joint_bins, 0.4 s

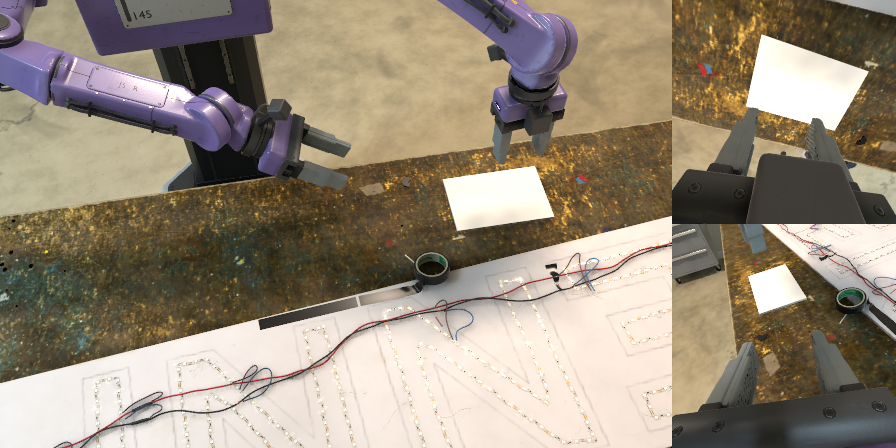R joints 104 4 68 86 113 10 -12, 495 244 105, 18 86 -47, 98 -21 0, 56. L joints 131 4 -46 76 56 -80 -21, 515 526 105, 0 0 -100, 12 -99 0, 53. Torso joints 630. Camera 1245 199 978, -59 2 -81, 13 99 -7

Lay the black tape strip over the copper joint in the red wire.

128 128 128 128 128 128 128 152 129 127 128 130 128 128 128 144 128
